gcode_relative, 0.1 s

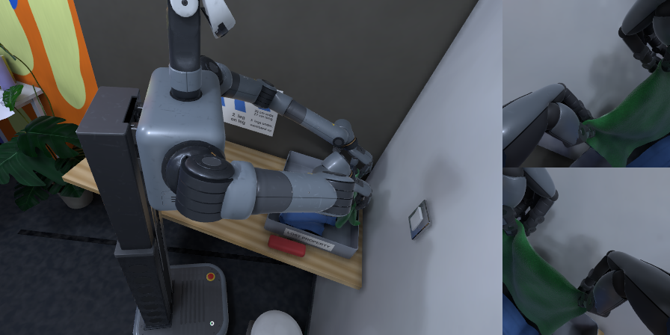R 683 45 195, 19 -10 -98, 92 -32 21, 2, tips 14 33 124, 24 49 124, 6 53 127, -13 47 121. L 758 190 201, 20 -8 -98, -81 54 -21, 2, tips 16 -35 124, 24 -53 126, 6 -54 126, -13 -50 122. Base. Camera 77 -541 954, 19 70 -69, 98 -14 14

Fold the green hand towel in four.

T1 G91 G1 X-0.7 Y-0.5 Z-5.4 A0.0 B0.0 C0.0 S0.0
T2 G91 G1 X0.3 Y0.3 Z-5.1 A0.1 B-0.2 C0.1 S0.0
